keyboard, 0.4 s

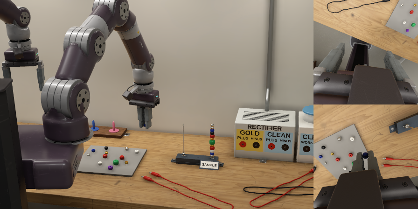R -62 687 1688, 0 100 1, 90 1 -43, 13. L -436 507 1586, 0 100 0, 100 0 -1, 94. Base. Camera 823, -1 34 94, 100 3 0

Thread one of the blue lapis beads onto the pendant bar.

R> d66 r33 s19 e10 x3
